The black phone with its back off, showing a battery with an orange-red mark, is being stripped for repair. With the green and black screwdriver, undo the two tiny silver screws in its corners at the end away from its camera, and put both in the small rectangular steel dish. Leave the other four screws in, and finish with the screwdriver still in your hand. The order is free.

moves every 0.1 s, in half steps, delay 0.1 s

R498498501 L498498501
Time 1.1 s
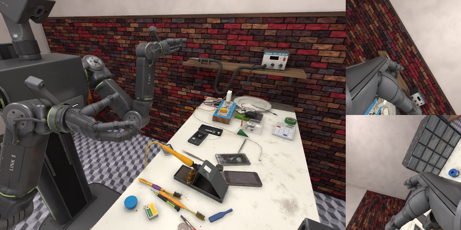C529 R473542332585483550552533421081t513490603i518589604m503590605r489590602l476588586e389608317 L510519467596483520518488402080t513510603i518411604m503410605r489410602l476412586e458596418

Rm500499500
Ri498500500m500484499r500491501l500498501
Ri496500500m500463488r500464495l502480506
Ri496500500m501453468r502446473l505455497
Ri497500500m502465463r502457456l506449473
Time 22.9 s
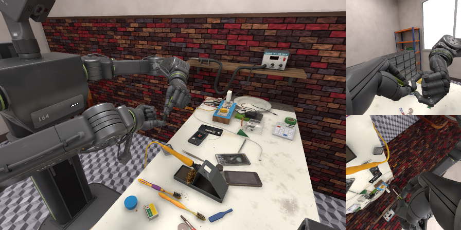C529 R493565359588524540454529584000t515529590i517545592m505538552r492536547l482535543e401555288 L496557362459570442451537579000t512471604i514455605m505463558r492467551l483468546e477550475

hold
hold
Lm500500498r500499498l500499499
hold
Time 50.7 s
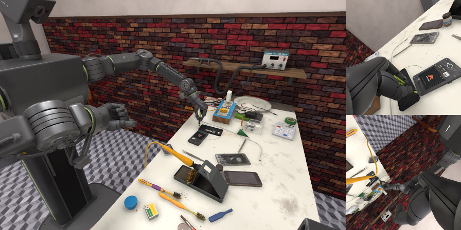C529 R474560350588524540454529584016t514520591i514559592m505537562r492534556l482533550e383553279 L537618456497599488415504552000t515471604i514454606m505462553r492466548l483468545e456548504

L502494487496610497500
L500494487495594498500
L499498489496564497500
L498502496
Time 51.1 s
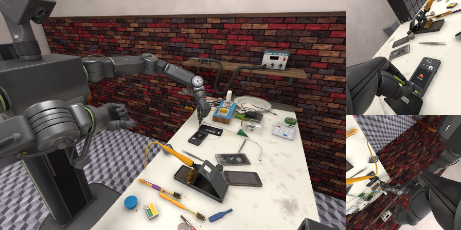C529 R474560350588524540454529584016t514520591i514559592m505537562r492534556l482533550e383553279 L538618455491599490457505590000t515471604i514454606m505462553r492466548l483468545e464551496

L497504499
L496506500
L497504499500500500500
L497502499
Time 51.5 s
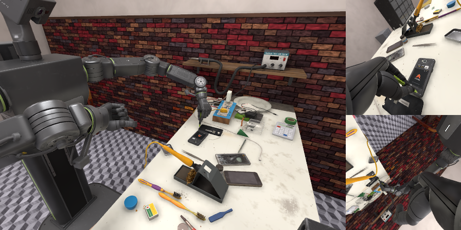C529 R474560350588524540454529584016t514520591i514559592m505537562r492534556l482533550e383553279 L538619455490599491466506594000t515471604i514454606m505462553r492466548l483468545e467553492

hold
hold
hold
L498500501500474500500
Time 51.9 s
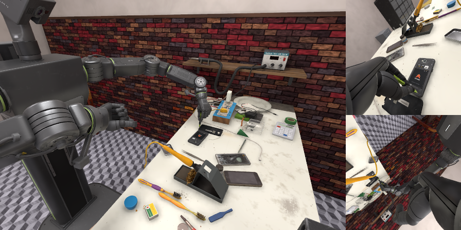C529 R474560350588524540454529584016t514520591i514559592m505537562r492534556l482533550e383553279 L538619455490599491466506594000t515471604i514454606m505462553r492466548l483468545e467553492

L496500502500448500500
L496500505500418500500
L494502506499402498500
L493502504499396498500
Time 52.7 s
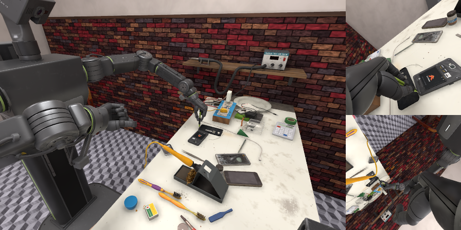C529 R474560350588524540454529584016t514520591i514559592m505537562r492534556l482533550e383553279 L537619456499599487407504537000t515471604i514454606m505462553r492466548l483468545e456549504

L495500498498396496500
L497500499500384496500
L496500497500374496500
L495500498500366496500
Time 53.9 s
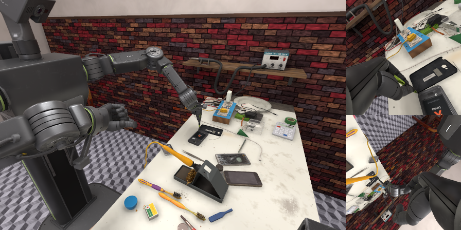C529 R474560350588524540454528584016t514520591i514559592m505537562r492534556l482533550e383552279 L536619455515599499459506409000t515471604i514454606m505462553r492466548l483468545e473542483

L499492503500598500500e442520586
Re504502503 L502496504500628500500e420538605
L505496504502644499500
L506494506501640497500
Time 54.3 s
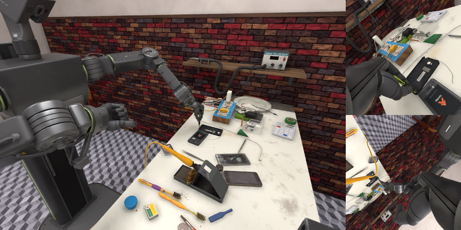C529 R474560350588524540454529584016t514520591i514559592m505537562r492534556l482533550e382552279 L536618455511599492418505442000t515471604i514454606m505462553r492466548l483468545e466544494

L505494504501628497500
L503496501498616496500
L504494498498604496500
L506494499496596497500
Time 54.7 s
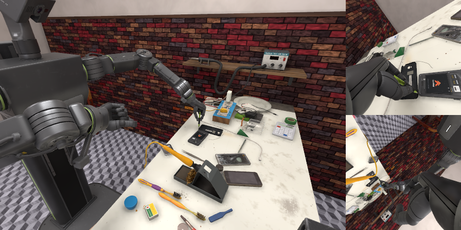C529 R474560350588524540454529584016t514520591i514559592m505537562r492534556l482533550e383553279 L536618456502599488401504511000t515471604i514454606m505462553r492466548l483468545e456547505

L507492501498590496500
Re501500502 L508494498498594496500e528518476
L506494494498608496500
L503494489496614497500
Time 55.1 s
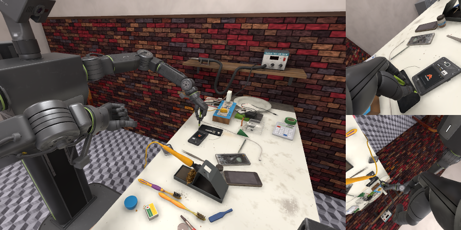C529 R474560350588524540454529584016t514520591i514559592m505537562r492534556l482533550e383552279 L537618456496599488419504559000t515471604i514454606m505462553r492466548l483468545e457548504

L501494488495602498500
L499496489495576498500
L497500495497544499500
L496502497
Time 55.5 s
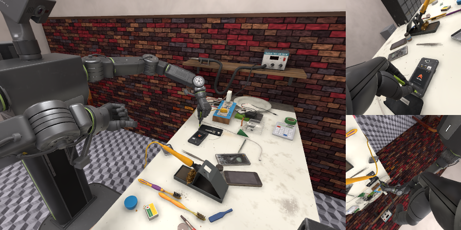C529 R474560350588524540454529584016t514520591i514559592m505537562r492534556l482533550e383552279 L538618455491599490461506592000t515471604i514454606m505462553r492466548l483468545e465553495

L497504499
L497504499
hold
hold
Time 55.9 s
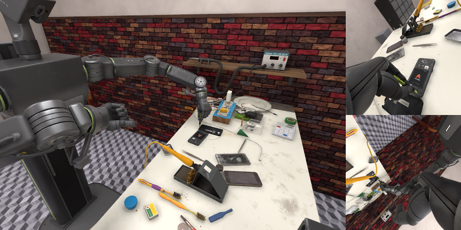C529 R474560350588524540454529584016t514520591i514559592m505537562r492534556l482533550e383552279 L538619455490599490466506594000t515471604i514454606m505462553r492466548l483468545e467554492

L498500501500474500500
L498500501500448500500
L496502505502418499500
L494502506502402499500
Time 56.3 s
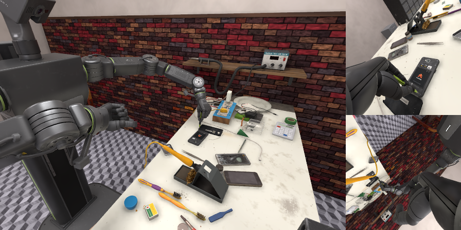C529 R474560350588524540454529584016t514520591i514559592m505537562r492534556l482533550e383552279 L538619455491599489451505587000t515471604i514454606m505462553r492466548l483468545e465553495

L492502507499396498500
L492500502496402497500
L492500498496408497500
L494502497496408497500
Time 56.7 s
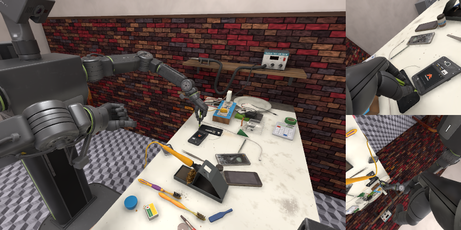C529 R474560350588524540454529584016t514520591i514559592m505537562r492534556l482533550e383552279 L537619456497599488415504553000t515471604i514454606m505462553r492466548l483468545e457550503

L494502497498402496500
L495500498498392496500
L495500498500380496500
L495500498500372496500e555502450
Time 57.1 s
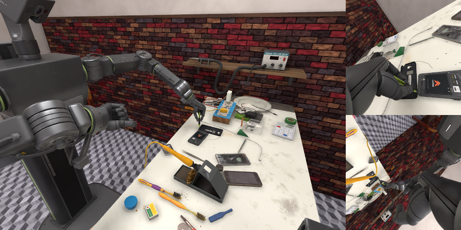C529 R474560350588524540454529584016t514520591i514559592m505537562r492534556l482533550e383553279 L536619456505599487400504495000t515471604i514454606m505462553r492466548l483468545e455549505

L495500498500366496500
L494500497501368497500e579492414
Re500504500 L493502495502378499500e582472399
Re503504501 L494500494503396501500e576446393
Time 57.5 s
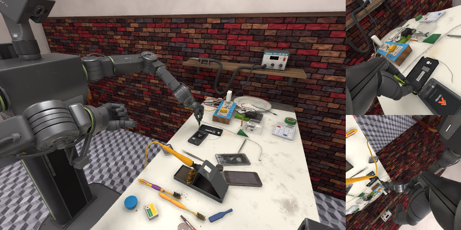C529 R474560350588524540454529584016t514520591i514559592m505537562r492534556l482533550e383552279 L536619456513599493430504429000t515471604i514454606m505462553r492466548l483468545e464549497

L497496499504430500500e553448417
L499494503504466498500
L500490504504504498500
L500488504502538499500
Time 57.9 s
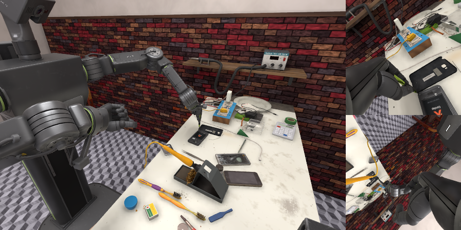C529 R474560350588524540454528584016t514520591i514559592m505537562r492534556l482533550e383553279 L536619455515599499460505408000t515471604i514454606m505462553r492466548l483468545e473542483

L500490504501580502500
Re504502503 L501494502501614502500e430532597
L502496504500638500500
L503496505501644497500
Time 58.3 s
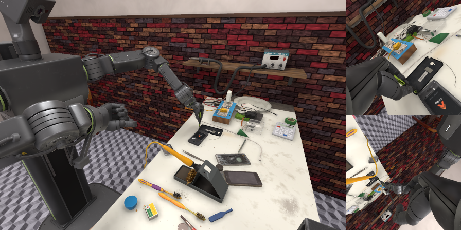C529 R474560350588524540454529584016t514520591i514559592m505537562r492534556l482533550e383553279 L536618455512599493425504435000t515471604i514454606m505462553r492466548l483468545e468543492

L504494507500634496500
L504496503500622496500
L504494500498610496500
L506494499498600496500
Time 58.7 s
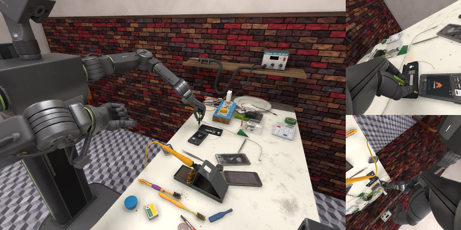C529 R474560350588524540454529584016t514520591i514559592m505537562r492534556l482533550e383553279 L536618456504599488400504503000t515471604i514454606m505462553r492466548l483468545e456547504

L507492501498592496500
L506492499498590496500
Re501500502 L505494497499600498500e535524468
L505494493497614499500
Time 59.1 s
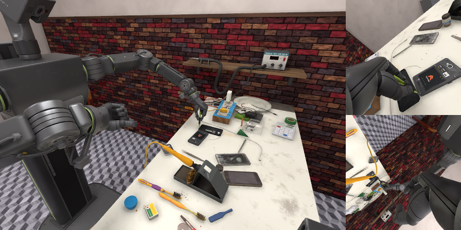C529 R474560350588524540454529584016t514520591i514559592m505537562r492534556l482533550e383553279 L537618456497599488415504553000t515471604i514454606m505462553r492466548l483468545e456548504

L503496489496610497500
L501496488494592497500
L498498492496560497500
L495502496
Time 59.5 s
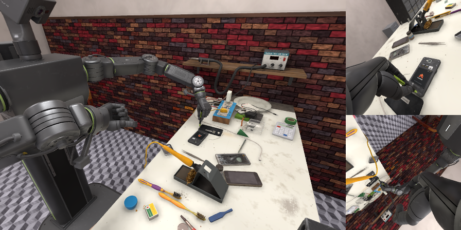C529 R474560350588524540454529584016t514520591i514559592m505537562r492534556l482533550e383553279 L538618455491599490458505591000t515471604i514454606m505462553r492466548l483468545e464552496

L496504497
L497506499
hold
L497502499
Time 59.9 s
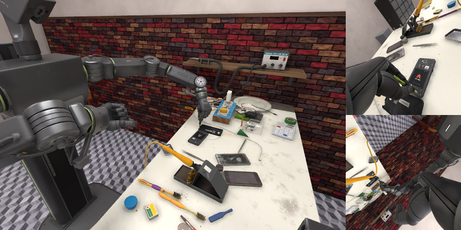C529 R474560350588524540454529584016t514520591i514559592m505537562r492534556l482533550e383553279 L538619455490599490466506594000t515471604i514454606m505462553r492466548l483468545e467554492

hold
hold
hold
hold
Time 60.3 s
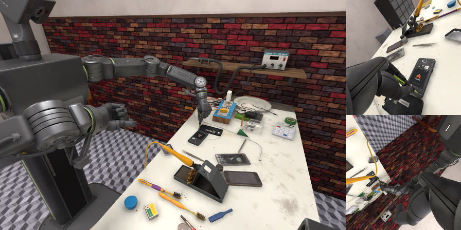C529 R474560350588524540454529584016t514520591i514559592m505537562r492534556l482533550e383553279 L538619455490599491466506594000t515471604i514454606m505462553r492466548l483468545e467554492

L496500502500474500500
L496500505500448500500
L495502507500416500500
L493502508500398500500
L494502506497394499500
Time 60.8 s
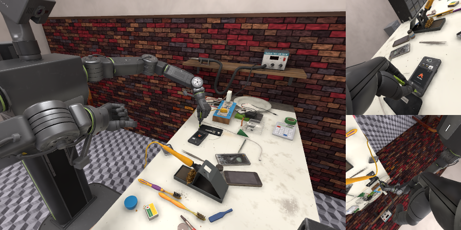C529 R474560350588524540454529584016t514520591i514559592m505537562r492534556l482533550e383553279 L538619455492599489446505584000t515471604i514454606m505462553r492466548l483468545e463553497

L492500502496400497500
L492500498495408496500
L493500495496408497500
L494500497498404496500e502496499
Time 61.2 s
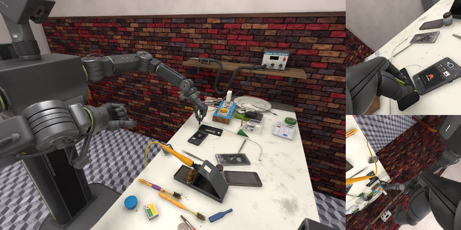C529 R474560350588524540454529584016t514520591i514559592m505537562r492534556l482533550e383553279 L537619456499599487409504541000t515471604i514454606m505462553r492466548l483468545e455550505

L495500498498394496500
L495500498500382496500
L496500497500372496500e555502450
L495500496500368496500
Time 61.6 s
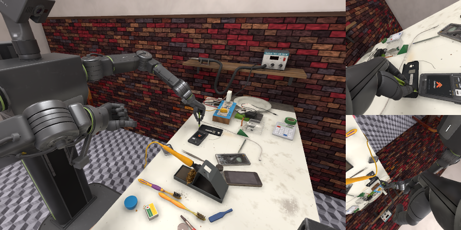C529 R474560350588524540454529584016t514520591i514559592m505537562r492534556l482533550e383553279 L536619456506599487401504486000t515471604i514454606m505462553r492466548l483468545e456549504

L494500497501370497500
L492502493502384499500e578482408
Re499500498 L492502493502400499500e575448398
L496498497504430498500e557438412
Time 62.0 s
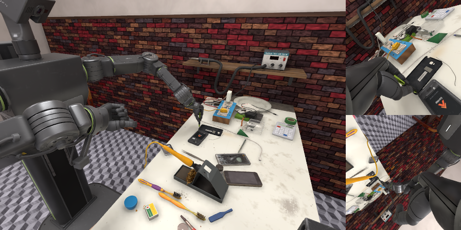C529 R474560350588524540454529584016t514520591i514559592m505537562r492534556l482533550e383553279 L536619456514599494435505424000t515471604i514454606m505462553r492466548l483468545e467550493

L499494503504460498500
L501492506503494501500
L500488504500522500500
L500488504500562500500
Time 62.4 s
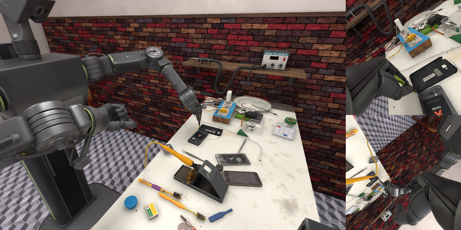C529 R474560350588524540454528584016t514520591i514559592m505537562r492534556l482533550e383552279 L536619455515599499460506409000t515471604i514454606m505462553r492466548l483468545e473542483

L499492503500602500500e439526590
Re504502503 L502496504500630500500e418542606
L503496505502644499500
L506494506501640497500
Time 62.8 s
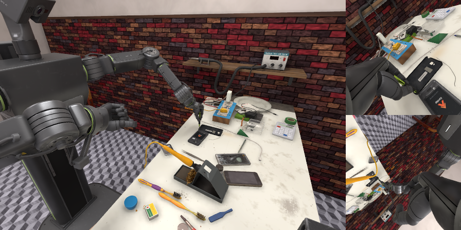C529 R474560350588524540454529584016t514520591i514559592m505537562r492534556l482533550e382552279 L536618455512599493423505436000t515471604i514454606m505462553r492466548l483468545e465545495

L505494504500628496500
L504494500498614496500
L504494500498602496500
L504494500498594496500
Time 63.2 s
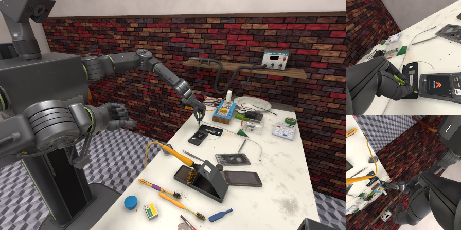C529 R474560350588524540454529584016t514520591i514559592m505537562r492534556l482533550e383553279 L536618456503599487400504505000t515471604i514454606m505462553r492466548l483468545e455548505

L506494499498588496500
L508494498498592496500
Re501500502 L506494494497606499500e545524457
L504494491496614497500
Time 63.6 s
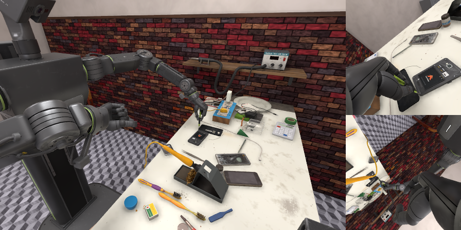C529 R474560350588524540454529584016t514520591i514559592m505537562r492534556l482533550e383552279 L537618456497599487413504548000t515471604i514454606m505462553r492466548l483468545e457548504

L501494488495602498500
L499496489494576497500
L497500495497544499500
L496504497
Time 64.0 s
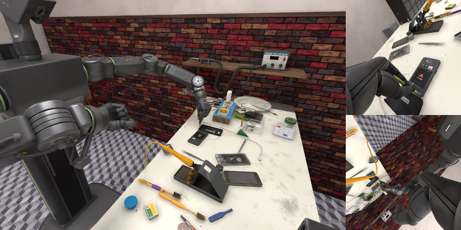C529 R474560350588524540454529584016t514520591i514559592m505537562r492534556l482533550e383552279 L538618455491599490454505589000t515471604i514454606m505462553r492466548l483468545e465553494

L497506499
L497506499
hold
hold
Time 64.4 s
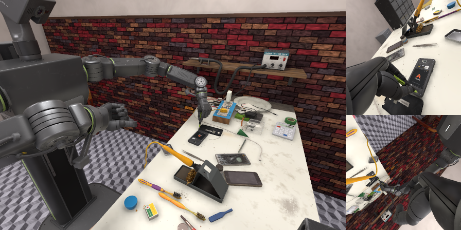C529 R474560350588524540454529584016t514520591i514559592m505537562r492534556l482533550e383552279 L538619455490599490466506594000t515471604i514454606m505462553r492466548l483468545e468554492

L496500500502474499500
L496500502501448497500
L496500505502418499500
L492502507499402498500
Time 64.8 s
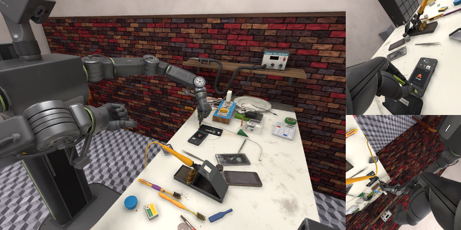C529 R474560350588524540454529584016t514520591i514559592m505537562r492534556l482533550e383552279 L538619455491599490456505590000t515471604i514454606m505462553r492466548l483468545e465553495

L493500504497396499500
L492500502496402497500e464480538
L492500498496408497500
L492502498496408497500
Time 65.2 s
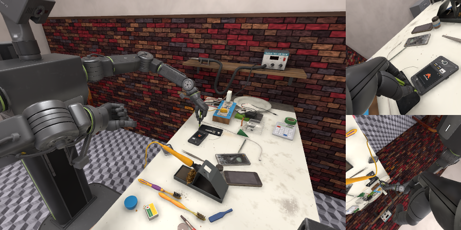C529 R474560350588524540454529584016t514520591i514559592m505537562r492534556l482533550e383552279 L537619456497599488416504554000t515471604i514454606m505462553r492466548l483468545e457550504

L492500498498402496500
L495500498498396496500
L497500499500384496500
L496500497500374496500
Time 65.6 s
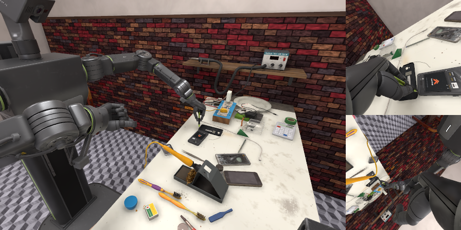C529 R474560350588524540454529584016t514520591i514559592m505537562r492534556l482533550e383552279 L536619456504599487400504503000t515471604i514454606m505462553r492466548l483468545e455549505

L496500497500366496500
L494500497501366497500e576498418
Re500504500 L492502493502378499500e581476402
Re503504501 L492500493502394499500e578446392
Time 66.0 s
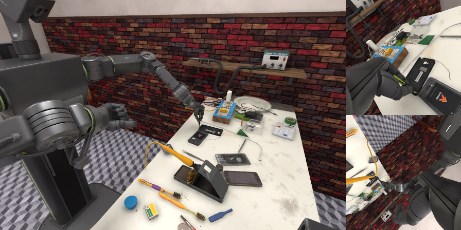C529 R474560350588524540454529584016t514520591i514559592m505537562r492534556l482533550e383552279 L536619456513599492423505437000t515471604i514455606m505462553r492466548l483468545e464550497

L496496497504428498500e555442413
L499494503504462498500
L501490506503500501500
L498488505503532501500
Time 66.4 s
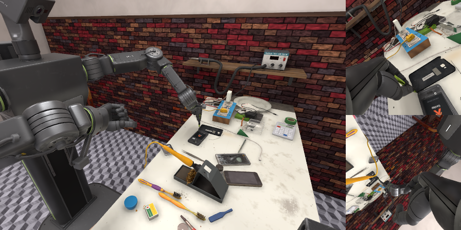C529 R474560350588524540454529584016t514520591i514559592m505537562r492534556l482533550e383553279 L536619455516599499460506409000t515471604i514454606m505462553r492466548l483468545e473542483

L498490505501576502500
L501494502500612500500e432532598
L504498503500636500500
L505496504501644497500
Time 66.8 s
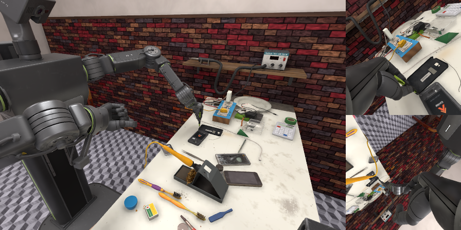C529 R474560350588524540454529584016t514520591i514559592m505537562r492534556l482533550e383553279 L536618456513599495433505426000t515471604i514454606m505462553r492466548l483468545e468542491

L505494504501636497500
L501496502499624498500
L503496501498610496500
L504494500498600496500
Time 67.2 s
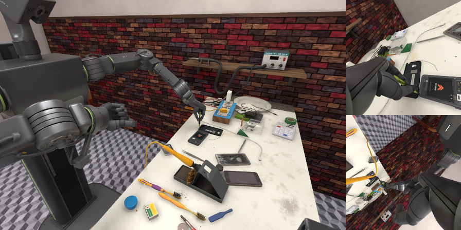C529 R474560350588524540454529584016t514520591i514559592m505537562r492534556l482533550e383553279 L536618456505599488400504494000t515471604i514454606m505462553r492466548l483468545e456547504

L507492501497592495500
L506492499498588496500
L506494499499596498500
Re501500502 L506494494497610499500e550532450
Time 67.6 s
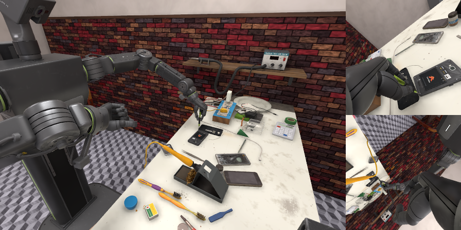C529 R474560350588524540454529584016t514520591i514559592m505537562r492534556l482533550e383553279 L537618456498599487412504546000t515471604i514454606m505462553r492466548l483468545e456547504

L503494489496610497500
L500496487494596497500
L497498490495566498500
L497502495497536499500
